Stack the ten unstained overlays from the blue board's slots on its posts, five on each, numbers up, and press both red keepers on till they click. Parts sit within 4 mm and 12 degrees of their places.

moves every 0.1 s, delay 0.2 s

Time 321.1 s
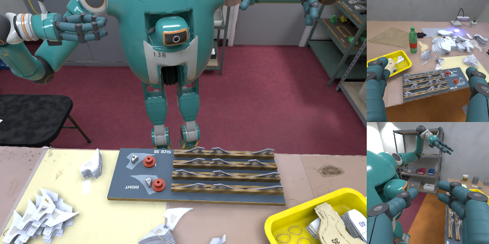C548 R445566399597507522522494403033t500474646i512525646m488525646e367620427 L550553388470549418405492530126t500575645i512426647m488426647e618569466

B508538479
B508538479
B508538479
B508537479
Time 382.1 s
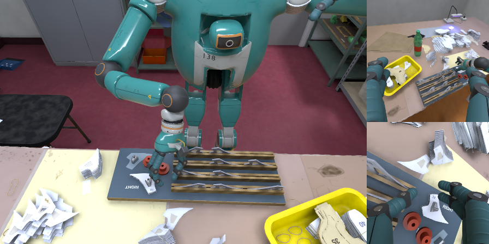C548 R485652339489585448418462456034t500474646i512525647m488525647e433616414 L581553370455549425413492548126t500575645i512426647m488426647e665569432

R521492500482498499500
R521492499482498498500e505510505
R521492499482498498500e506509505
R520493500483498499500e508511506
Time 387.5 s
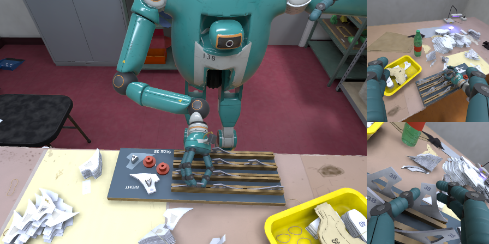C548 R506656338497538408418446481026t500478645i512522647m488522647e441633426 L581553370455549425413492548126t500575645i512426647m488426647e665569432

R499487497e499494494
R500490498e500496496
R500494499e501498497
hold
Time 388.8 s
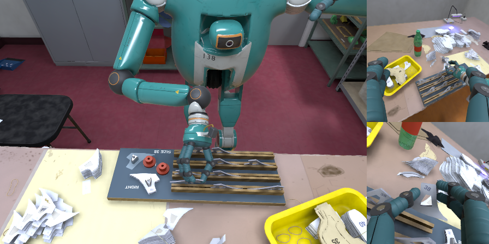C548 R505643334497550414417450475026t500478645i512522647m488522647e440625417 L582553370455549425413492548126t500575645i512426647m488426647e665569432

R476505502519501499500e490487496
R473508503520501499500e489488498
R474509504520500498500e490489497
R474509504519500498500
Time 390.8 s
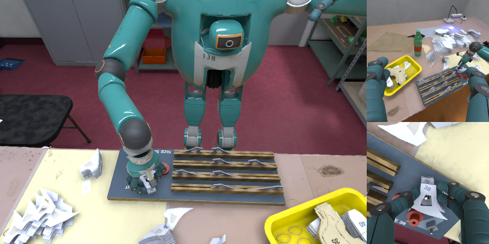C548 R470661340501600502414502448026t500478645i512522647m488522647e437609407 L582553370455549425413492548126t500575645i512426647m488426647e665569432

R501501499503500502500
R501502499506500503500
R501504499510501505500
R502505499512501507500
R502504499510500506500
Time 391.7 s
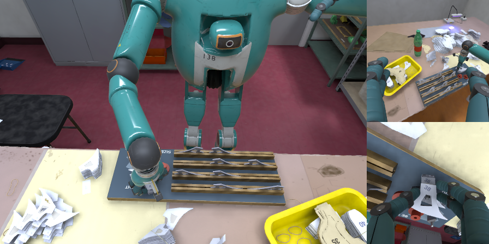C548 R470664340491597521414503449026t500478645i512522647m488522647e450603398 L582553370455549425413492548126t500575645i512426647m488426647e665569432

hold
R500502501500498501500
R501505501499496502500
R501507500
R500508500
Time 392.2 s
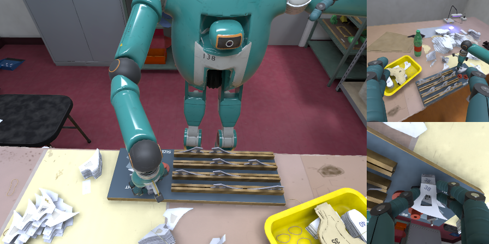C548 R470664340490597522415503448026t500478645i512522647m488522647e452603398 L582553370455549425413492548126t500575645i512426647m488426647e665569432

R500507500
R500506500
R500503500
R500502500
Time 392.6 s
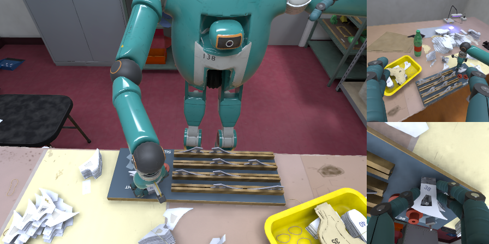C548 R470667340488597521416501446026t500478645i512522647m488522647e452604398 L581553370455549425413492548126t500575645i512426647m488426647e665569432

hold
hold
Rt500501500m500499500
hold
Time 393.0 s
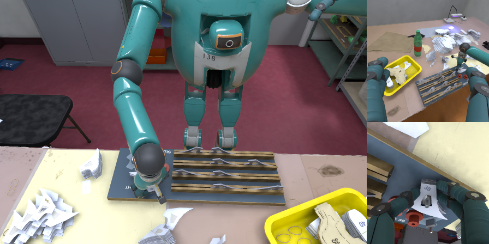C548 R471668340488597521416501446026t500478645i512522647m488522647e453604398 L581553370455549425413492548126t500575645i512426647m488426647e665569432

Rt500499500i500501500m500501500
Rt500498500i500503500m500502500
Rt500497500i500504500m500503500
Ri500502500
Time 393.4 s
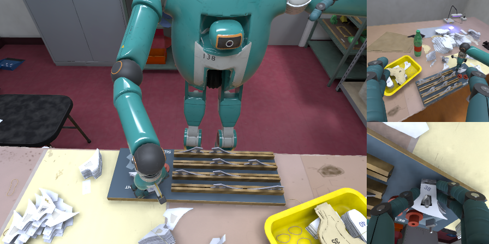C548 R471668340488597521416501446026t500478646i512522647m488522647e453604398 L581553370455549425413492548126t500575645i512426647m488426647e665569432

Rt500498500i500501500
hold
Rt500499500
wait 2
R500496500
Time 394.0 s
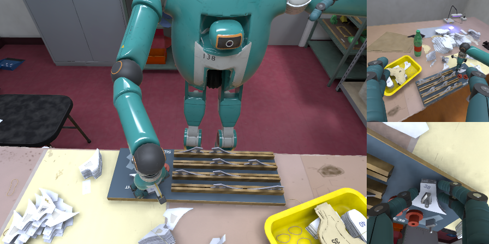C548 R471668340488597521416501446033t500474646i512525647m488525647e453604398 L581553370455549425413492548126t500575645i512426647m488426647e665569432

R500492500
R501484500497500500500
R504478501494499500500
R511476501491499500500e482499506
R521478501487499500500
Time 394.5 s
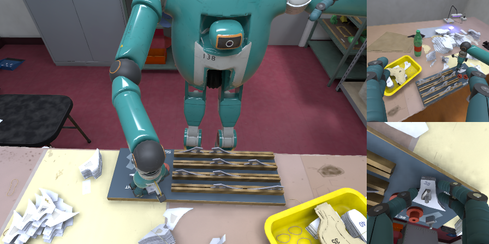C548 R471664340488597519416500446033t500474646i512525647m488525647e451604398 L582553370455549425413492548126t500575645i512426647m488426647e665569432

R531483500484499499500
R539488500483499499500
R543491500482499499500
R545493500482499499500
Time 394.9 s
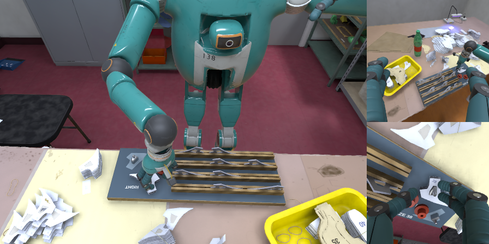C548 R479655340488599501417490445033t500474646i512525647m488525647e444605401 L581553370455549425413492548126t500575645i512426647m488426647e665569432

R545494499482499499500
R545494499482499500500
R545493500482498500500e517506499
R544493500481498499500e518505498
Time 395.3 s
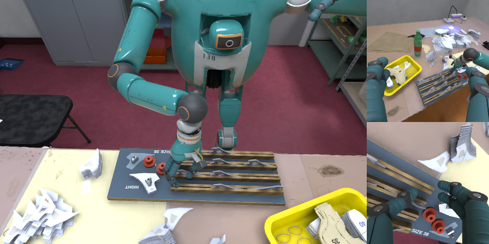C548 R498651339489596474417477449033t500474646i512525647m488525647e449610402 L581553370455549425413492548126t500575645i512426647m488426647e665569432

R544493499481499499500e521506499
R544494499482499499500e525506499
R545493499482498500500e527504499
R545494500481498500500e529504500
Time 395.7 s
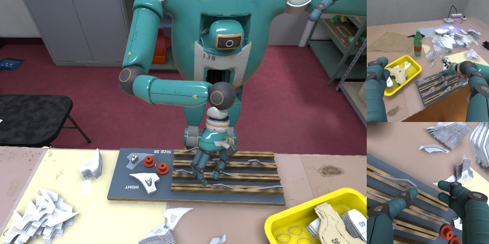C548 R517648338490585448418464456033t500474646i512525647m488525647e457613402 L581553370455549425413492548126t500575645i512426647m488426647e665569432

R544494500481499499500e530504501
R544494499482499499500e532503501
R544495499482498500500e534501502
R544495499482498500500e535500504
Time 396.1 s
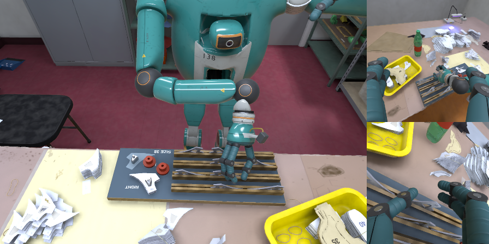C548 R537645337492568427418453466033t500474646i512525647m488525647e470614401 L582553370455549425413492548126t500575645i512426647m488426647e665569432

R542495499482499499500e536499507
R539499500483499499500e536500509
R532506502486499499500e530503511
R522516505489499500500e523507512
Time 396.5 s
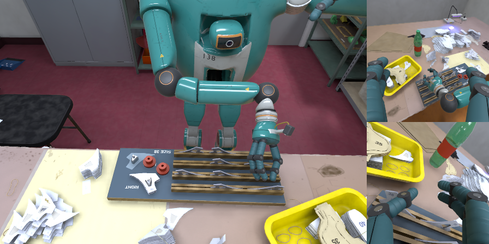C548 R556642336493546411419446478033t500474646i512525647m488525647e486615403 L582553370455549425413492548126t500575645i512426647m488426647e665569432

R511524507493499500500e513510512
R504529507496499500500e507512512
R500527506e503511510
R499522506e502508508
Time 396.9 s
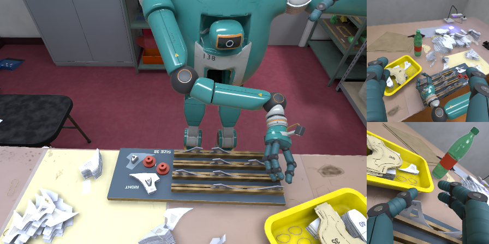C548 R566647338494530405418444487033t500474646i512525647m488525647e496617408 L582553370455549425413492548126t500575645i512426647m488426647e665569432

R499514504
R499508502
R500504501
hold
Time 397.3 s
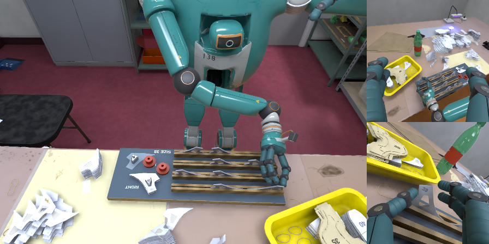C548 R566656340495528404418443488033t500474646i512525647m488525647e498621411 L582553370455549425413492548126t500575645i512426647m488426647e665569432

hold
hold
R500503497
R499505495
R499504494
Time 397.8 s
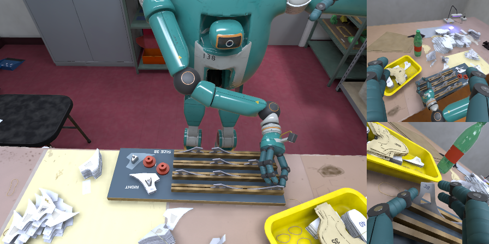C548 R566657340495529404418444487033t500474646i512525647m488525647e498621412 L582553370455549425413492548126t500575645i512426647m488426647e665569432

R499502494
R500501496
hold
hold
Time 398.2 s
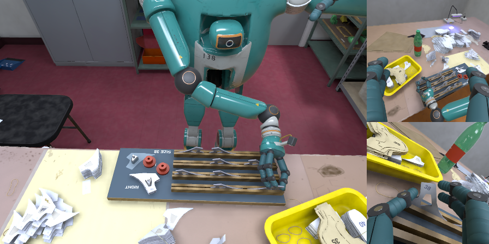C548 R566659338495529404418443488033t500474646i512525647m488525647e499621412 L582553370455549425413492548126t500575645i512426647m488426647e665569432

hold
Rt500501500i500499500m500499500
R499500500501499500500
Rt500504500i500497500m500496500
R500500500500500499500t500502500i500499500m500499500
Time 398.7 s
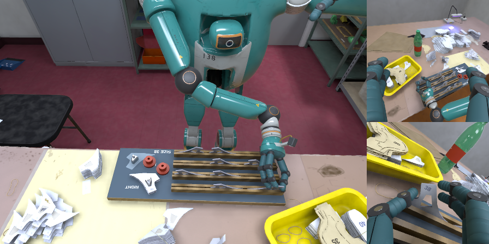C548 R566659338495529404419444487032t500475646i512524647m488524647e498621412 L582553370455549425413492548126t500575645i512426647m488426647e665569432

Ri500499500m500499500
Rt500501500i500499500m500499500
hold
hold
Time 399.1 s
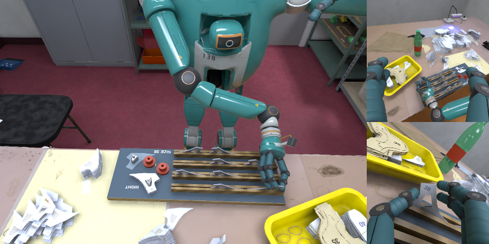C548 R566659337496529404418444487028t500477646i512523647m488523647e498621412 L582553370455549425413492548126t500575645i512426647m488426647e665569432

R500499500t500502500i500499500m500499500
R500498500
R500495499m500498500
R500493498i500499500
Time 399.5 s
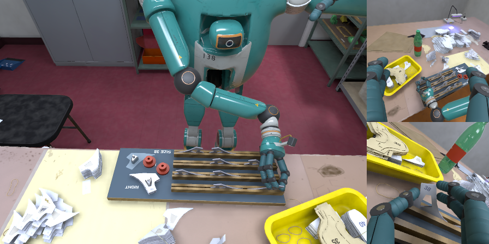C548 R566659338496529404418444487027t500478646i512522647m488522647e498621412 L581553370455549425413492548126t500575645i512426647m488426647e665569432

R500490497
R500486496t500502499m500498499
R501479494502500500500
R500473493504500500500e496486488
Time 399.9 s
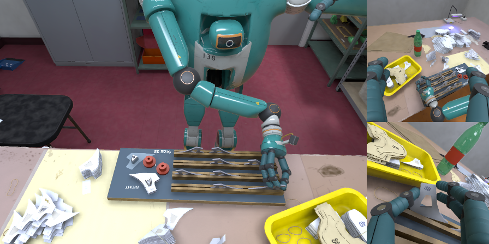C548 R566655337496529404418444487026t500478646i512521647m488522647e498620411 L581553370455549425413492548126t500575645i512426647m488426647e665569432

R498468492506500500500i500499500e493483484
R494466491509501500500
R483474493513501499500
R472481496515500499500
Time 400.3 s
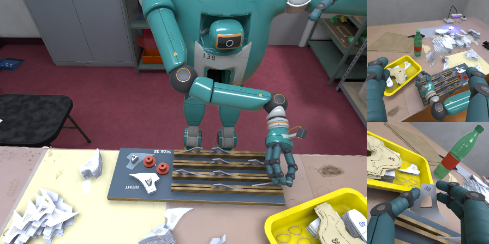C548 R565644333496536407418445483025t500479645i512521647m488521647e495615406 L582553370455549425413492548126t500575645i512426647m488426647e665569432

R460493499517500499500e463497489
R453501502518501499500e459499492
R450505503518501500500e458501496
R449506503518501500500e460501498
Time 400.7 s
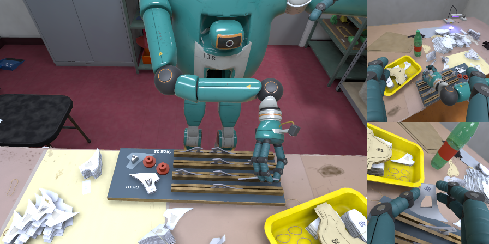C548 R551638333496557418417452471025t500479645i512521647m488521647e484611401 L582553370455549425413492548126t500575645i512426647m488426647e665569432

R449505503518501499500e462500500
R449505503519501499500e464499501
R449506502519501499500e466497502
R450506502519501500500e469495503
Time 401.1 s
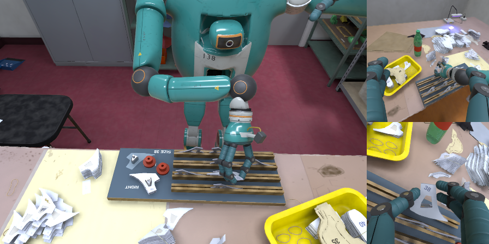C548 R529641335496577436416462460025t500479645i512521647m488521647e466612400 L582553370455549425413492548126t500575645i512426647m488426647e665569432

R450505502518501500500e471494504
R449505503518501499500
R449507503519501499500
R450506502519500499500
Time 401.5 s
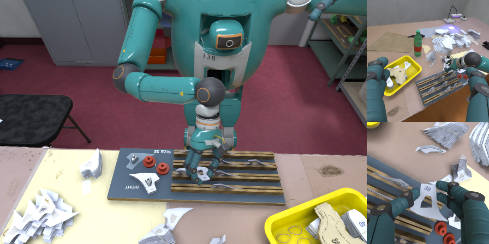C548 R507643336497591460416476452025t500479645i512521647m488521647e452610401 L582553370455549425413492548126t500575645i512426647m488426647e665569432

R450506502519500500500t500501500
R450506502518501500500
R454508502517501499500
R461513502515501499500
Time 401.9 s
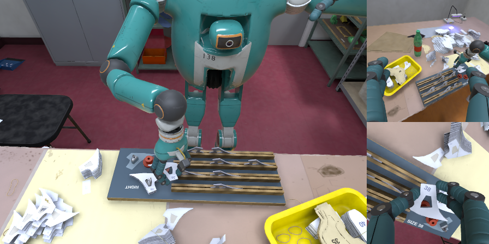C548 R485647338498599487415491447025t500479645i512521647m488521647e442607403 L581553370455549425413492548126t500575645i512426647m488426647e665569432

R474519501512500500500m500499500
R484523500508500501500
R493524500505500501500
R498523500503500500500
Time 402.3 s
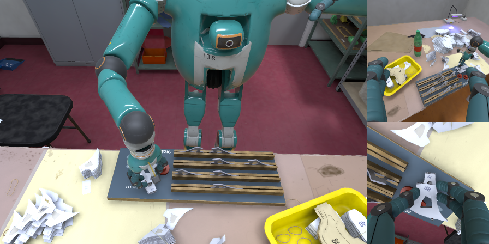C548 R471653340499600508415503447025t500479646i512521647m488521647e440604403 L581553370455549425413492548126t500575645i512426647m488426647e665569432

R500517499502500500500
R500511499
R501505500
hold
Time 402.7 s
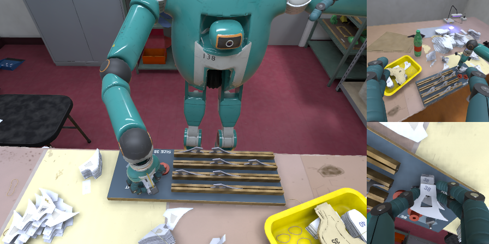C548 R470662340499599513415506447025t500479646i512521647m488522647e443606402 L581553370455549425413492548126t500575645i512426647m488426647e665569432

R500500500
hold
R500501500501500501500
R501505501501501506500
R502509501502502510500
